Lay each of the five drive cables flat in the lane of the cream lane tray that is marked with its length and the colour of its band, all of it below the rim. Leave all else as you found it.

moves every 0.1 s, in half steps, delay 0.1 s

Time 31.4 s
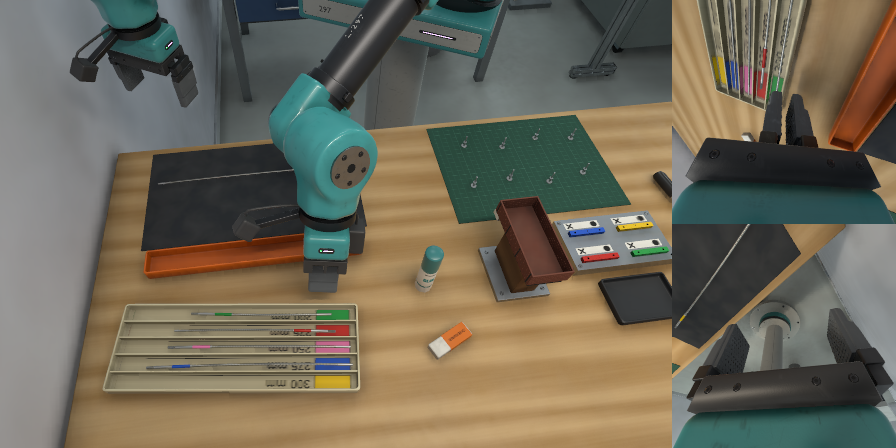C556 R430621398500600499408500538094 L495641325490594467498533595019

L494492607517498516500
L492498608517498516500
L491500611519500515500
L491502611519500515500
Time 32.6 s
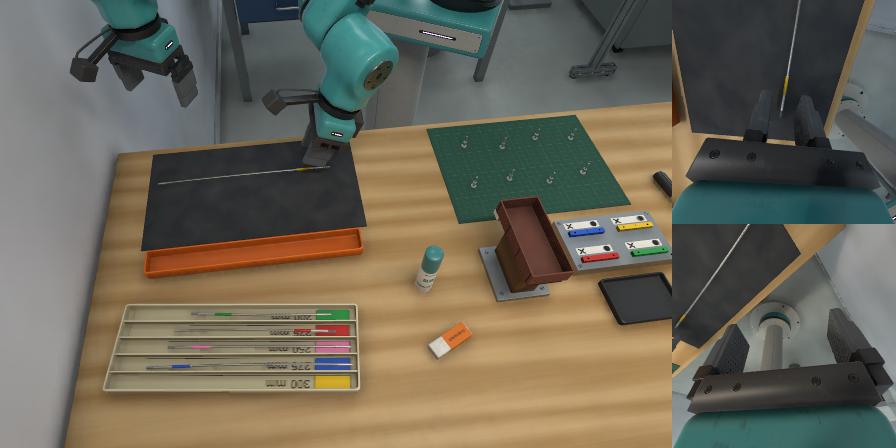C556 R430621398500600499408500538094 L491644382463593496490500600029

hold
hold
L498518496500500500488
L498534496500502500500
L499534498
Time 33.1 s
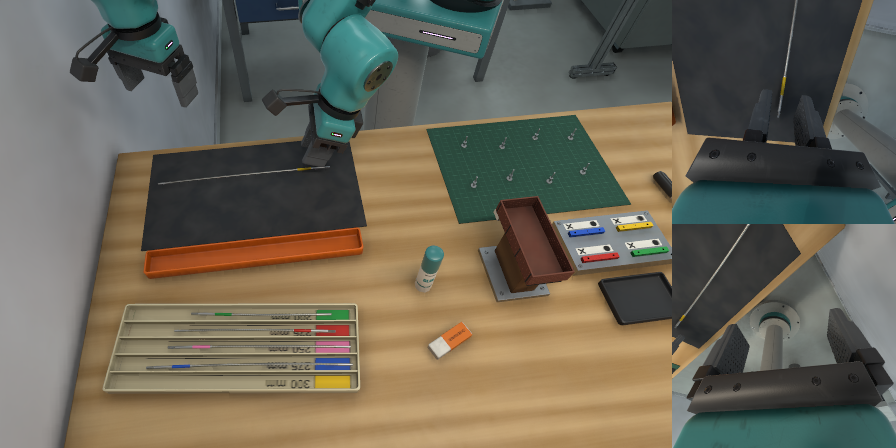C556 R430621398500600499408500538094 L491646382463593496490500600024

L499526498
L500520500
L500512500
L500508500500500500483
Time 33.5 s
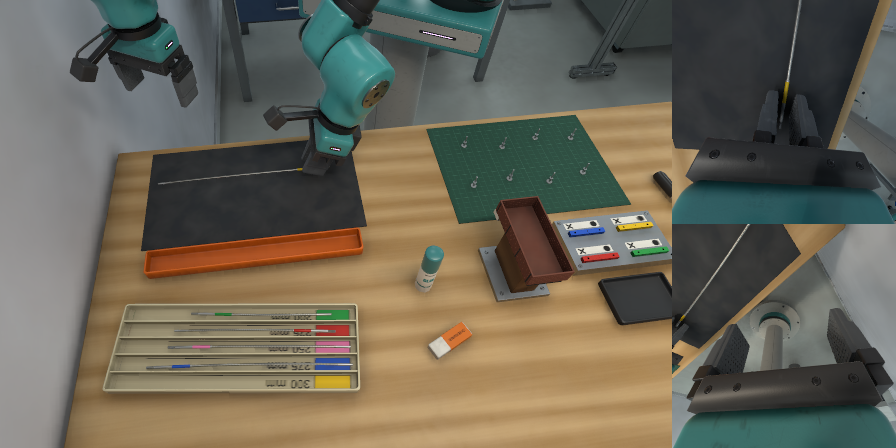C556 R430621398500600499408500538094 L491651382463593496491500600017

hold
L501508497
hold
hold
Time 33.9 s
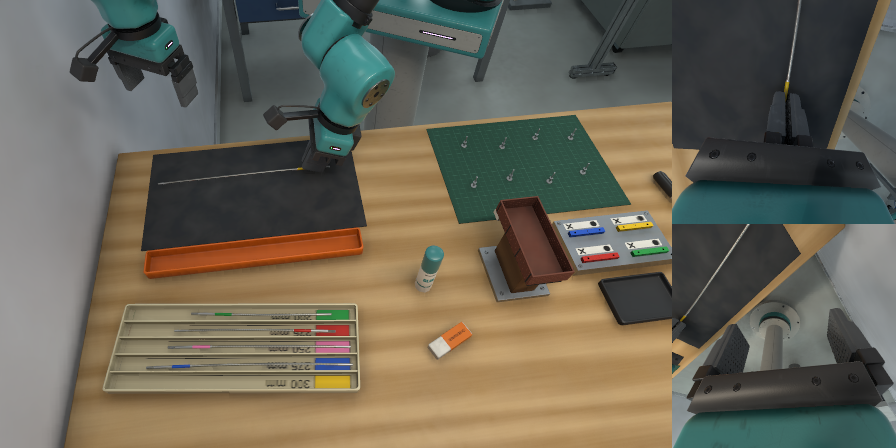C556 R430621398500600499408500538094 L491651382463593497491500600003

hold
hold
hold
hold
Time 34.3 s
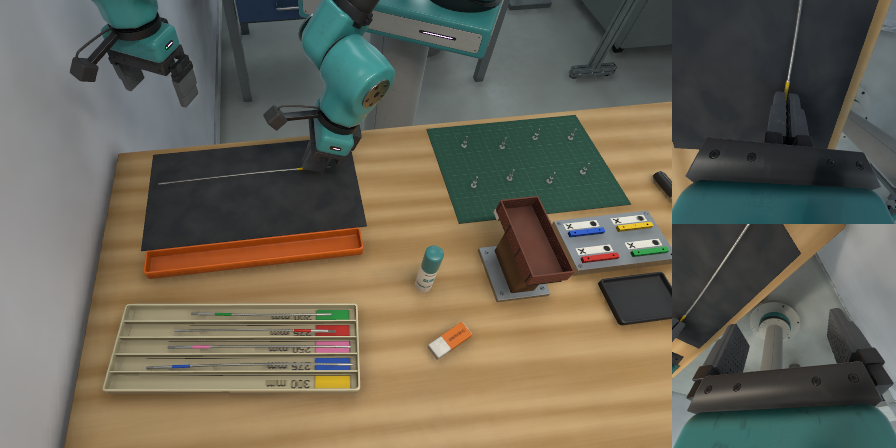C556 R430621398500600499408500538094 L491651382463593497491500600002

L500486500
L500462500
L500440500
L500430500
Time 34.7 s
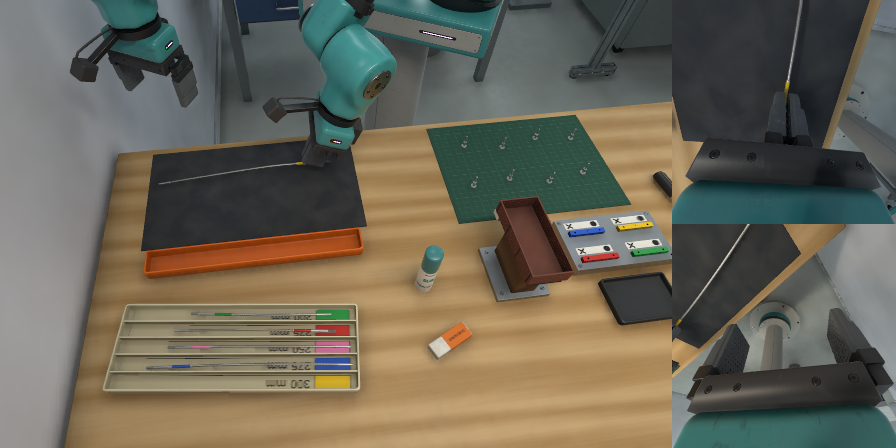C556 R430621398500600499408500538094 L491644382463593496491500600002

L500426500
L501428497
L502432481498500501500
L502444459495500503500
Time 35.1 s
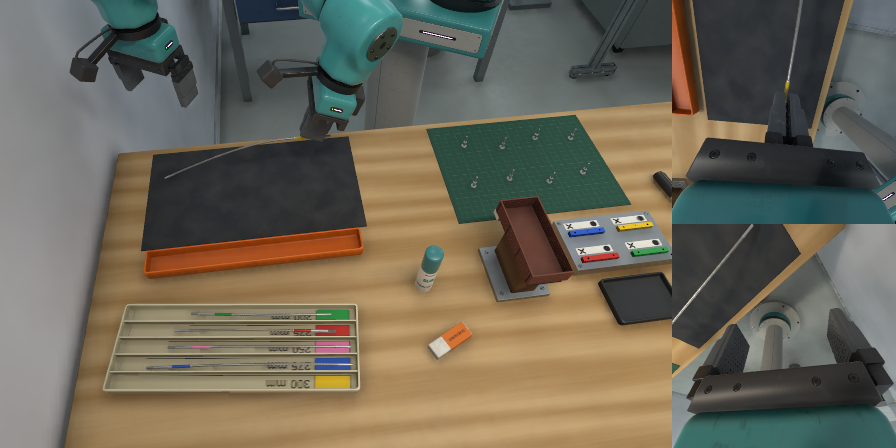C556 R430621398500600499408500538094 L491628380463593496491501600002

L504460429487502506500
L506476406483502506500
L508488394481502507500
L507494395481502507500
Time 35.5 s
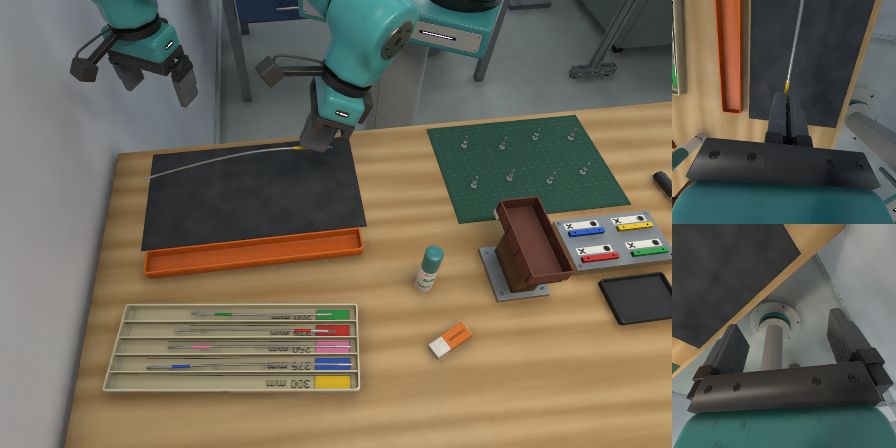C556 R430621398500600499408500538094 L492622362459590487493511599002

L509498389481502507500
L508500394480502505500
L508504392478500506500
L506506393478500506500
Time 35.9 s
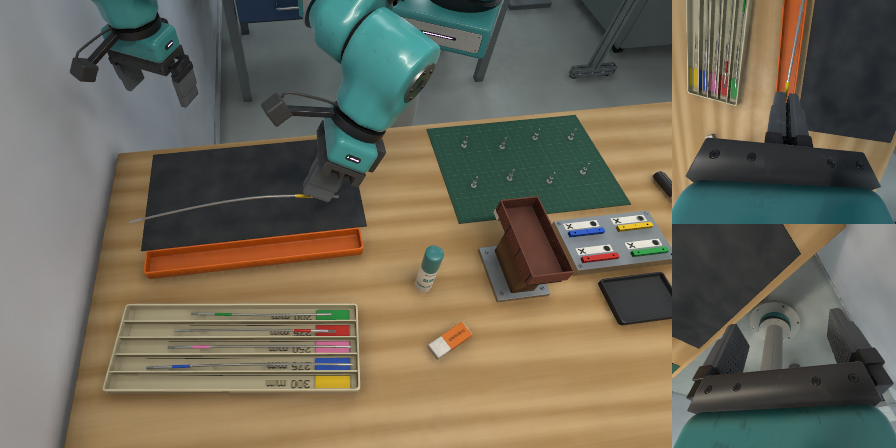C556 R430621398500600499408500538094 L494622338455585474493525597002

L506510393480502505500
L508512394480502505500
L508518396480500505500
L507522399480500505500
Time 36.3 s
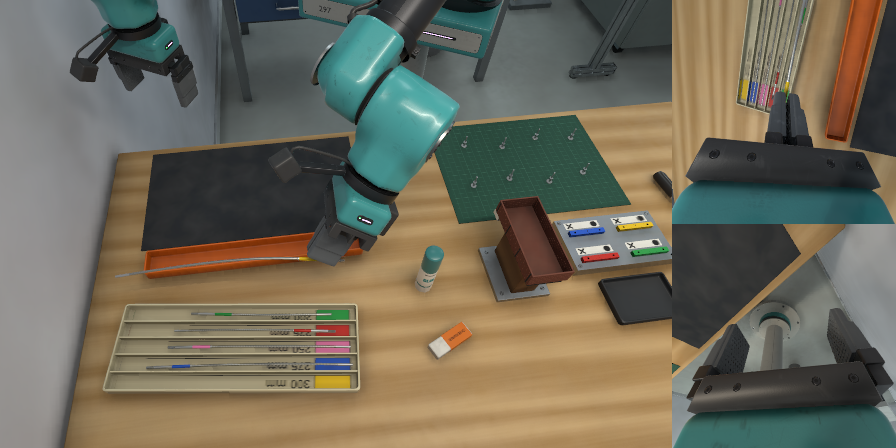C556 R430621398500600499408500538094 L496624314451579463493539592002

L506530402482502504500
L507534408482500504500
L505542424484500503500
L502542444488500503500
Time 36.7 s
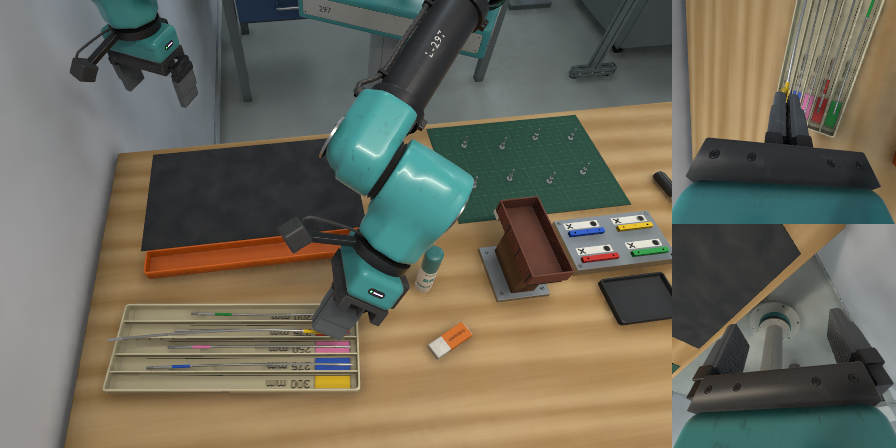C556 R430621398500600499408500538094 L498632295449573454493550587002

L500540467
L499534485496500502500
L499518494
L501508497
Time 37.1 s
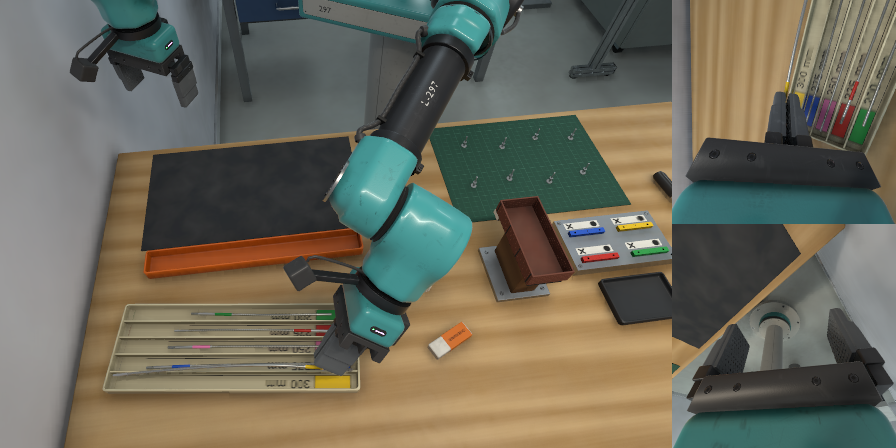C556 R430621398500600499408500538094 L498639290448571452493552585002

hold
hold
hold
L500510500
L500520500
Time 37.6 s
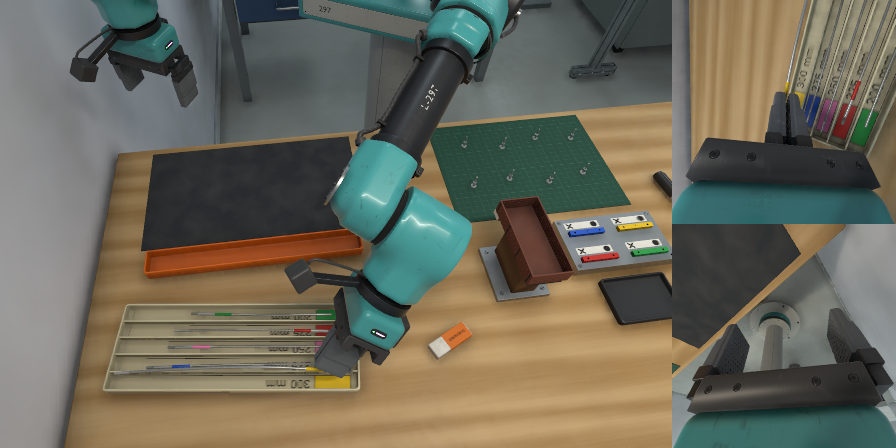C556 R430621398500600499408500538094 L498639290448571452493552585002

L500524500
L502522499
L500522500
L500516500
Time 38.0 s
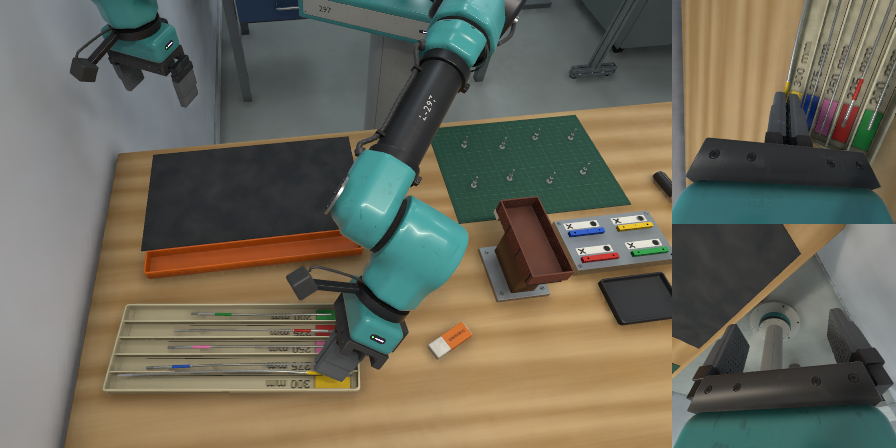C556 R430621398500600499408500538094 L498644290448571452493552585002

hold
L500502500
hold
hold
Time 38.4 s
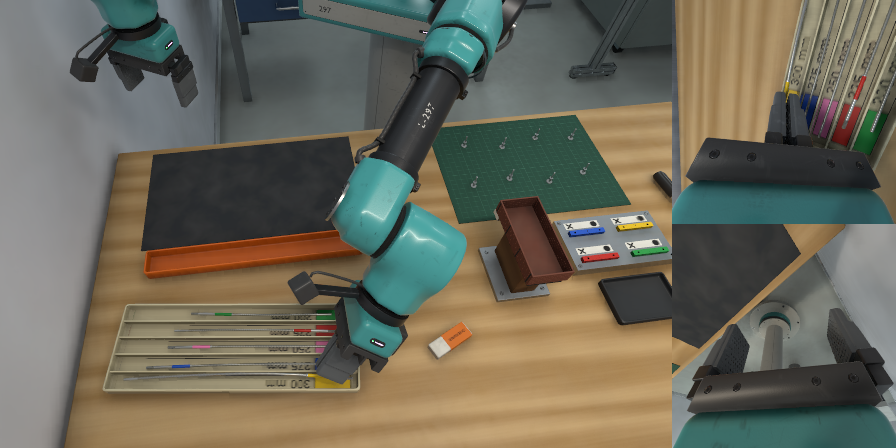C556 R430621398500600499408500538094 L498646290448571452493552585002

L499498498500500500510
L499498498500500500507
hold
hold
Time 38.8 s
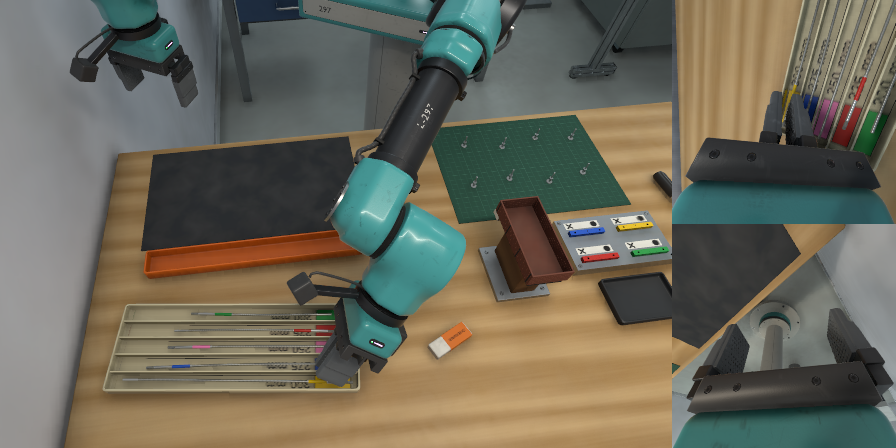C556 R430621398500600499408500538094 L498645290448571452493552585009

hold
hold
hold
L505474511502500495500
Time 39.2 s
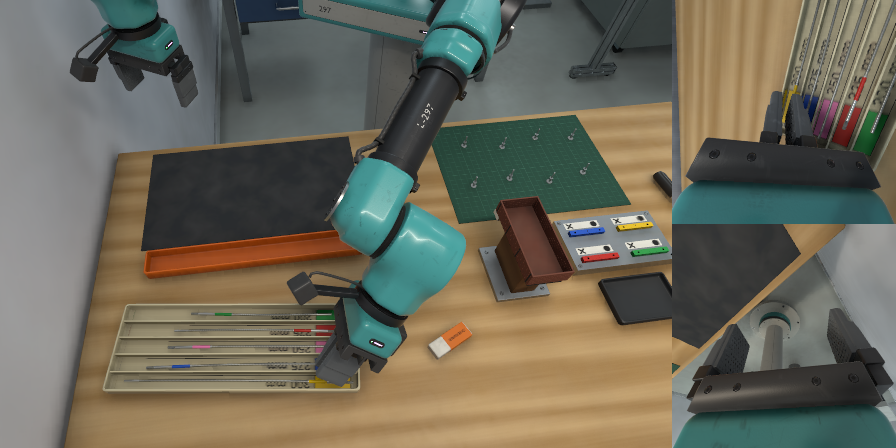C556 R430621398500600499408500538094 L498645290448571452493552585009

L513446523503502488540
L525432537505504478540
L532440549509506469540
L533442555512508465540
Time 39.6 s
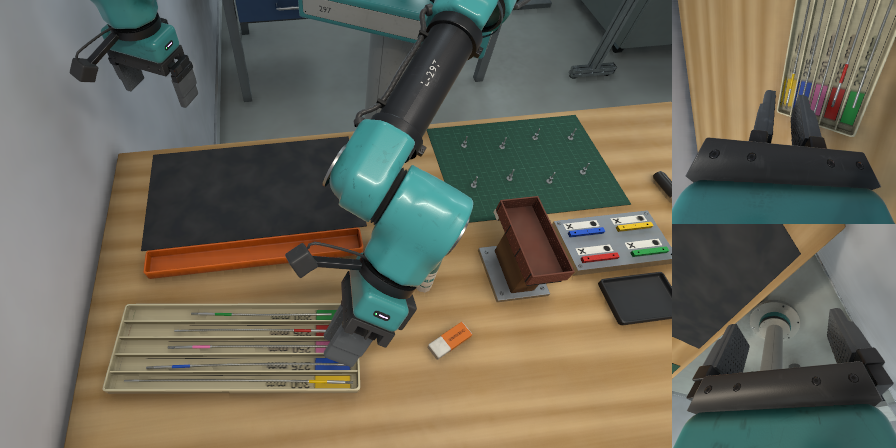C556 R430621398500600499408500538094 L503632298459580456503549587031

L532458553514510464540
L530464548513510467540
L525470541511508472540
L520480532509506478536
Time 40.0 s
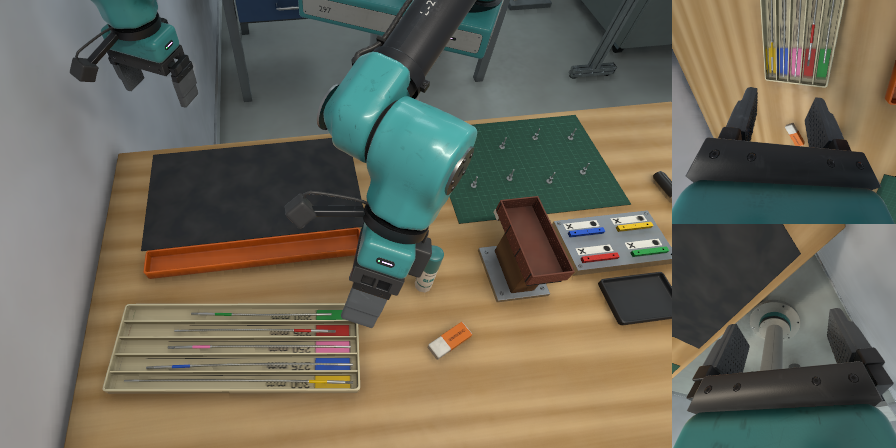C556 R430621398500600499408500538094 L509624308476591466519539590067

L515486522507504483500
L507492510506502488500
hold
hold
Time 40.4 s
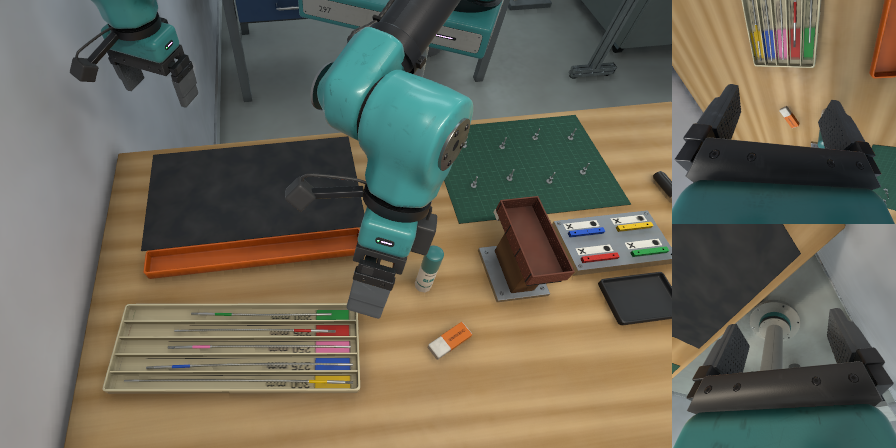C556 R430621398500600499408500538094 L511622311484594470524533591094

L500500500
hold
hold
hold
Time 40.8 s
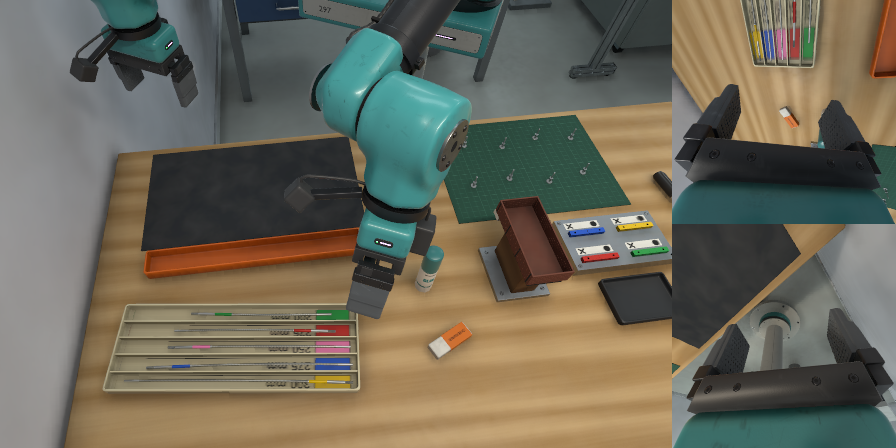C556 R430621398500600499408500538094 L511622311484594470524533591094

hold
hold
hold
hold
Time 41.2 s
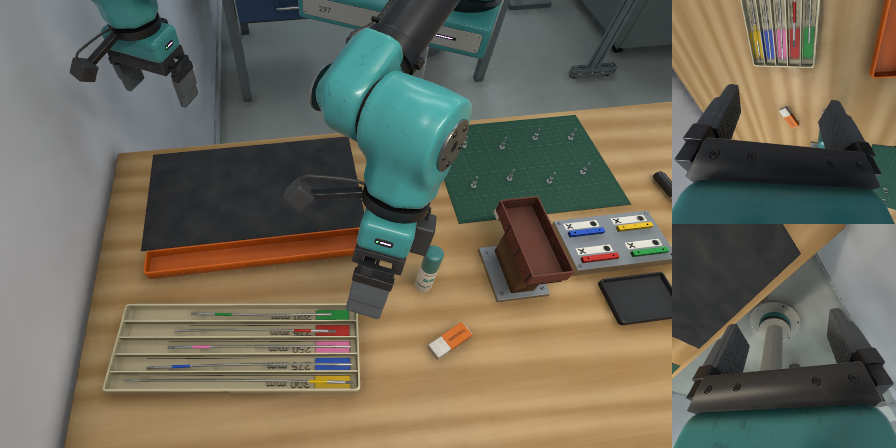C556 R430621398500600499408500538094 L511622311484594470524533591094

done
